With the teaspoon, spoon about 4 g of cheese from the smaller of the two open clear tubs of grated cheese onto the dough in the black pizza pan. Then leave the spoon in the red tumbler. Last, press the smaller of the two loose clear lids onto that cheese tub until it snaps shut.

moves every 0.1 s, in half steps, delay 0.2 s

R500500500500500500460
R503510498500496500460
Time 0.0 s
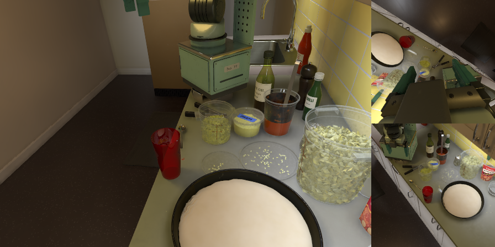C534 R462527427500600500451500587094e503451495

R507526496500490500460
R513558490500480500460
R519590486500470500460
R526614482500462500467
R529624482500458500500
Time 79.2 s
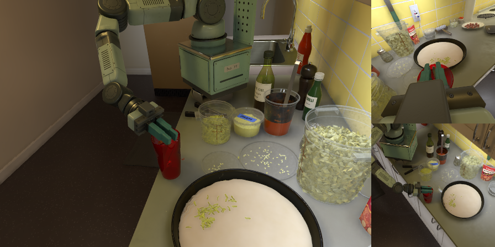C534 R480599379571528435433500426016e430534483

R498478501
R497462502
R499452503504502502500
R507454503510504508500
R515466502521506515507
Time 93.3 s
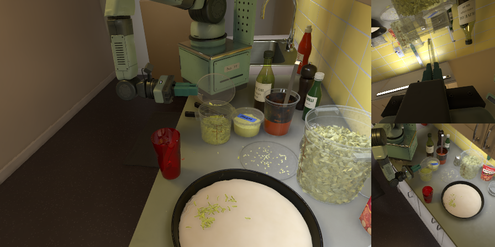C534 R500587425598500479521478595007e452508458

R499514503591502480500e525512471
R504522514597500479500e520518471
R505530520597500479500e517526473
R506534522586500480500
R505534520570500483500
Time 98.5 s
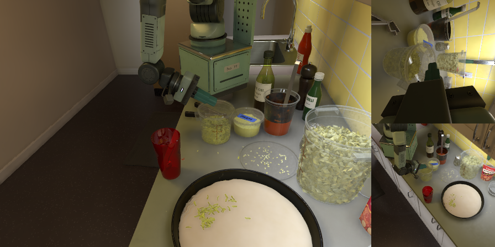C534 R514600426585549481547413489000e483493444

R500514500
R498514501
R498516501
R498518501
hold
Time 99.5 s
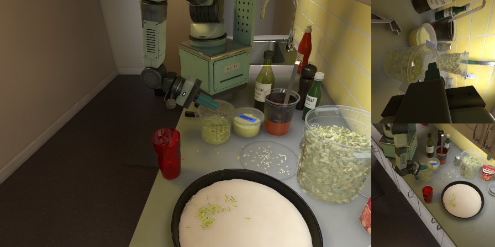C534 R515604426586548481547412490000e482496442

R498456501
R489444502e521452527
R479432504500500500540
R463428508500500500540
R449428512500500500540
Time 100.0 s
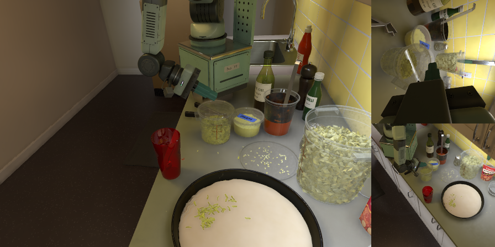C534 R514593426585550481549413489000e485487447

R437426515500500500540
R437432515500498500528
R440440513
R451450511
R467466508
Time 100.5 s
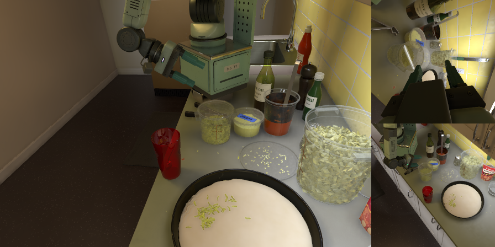C534 R500575429584550481549414489060e485475458

R480480505
hold
hold
hold
hold
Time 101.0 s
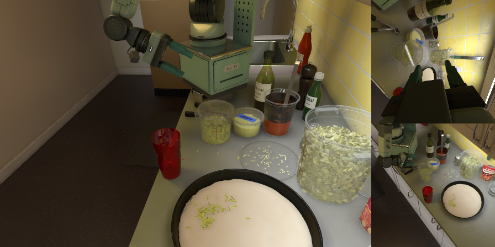C534 R493568431584550481549414489060e484471463

R500500500
hold
hold
hold
hold
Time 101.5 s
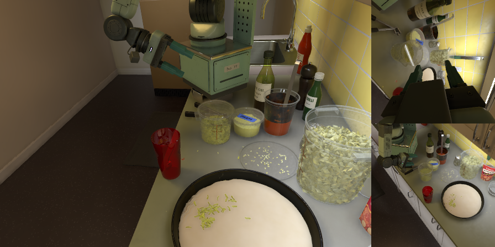C534 R493568431584550481549414489060e484471463

hold
hold
hold
hold
hold
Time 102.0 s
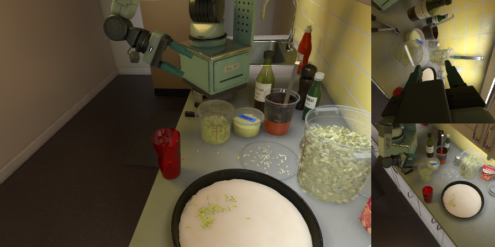C534 R493568431584550481549414489060e484471463

done
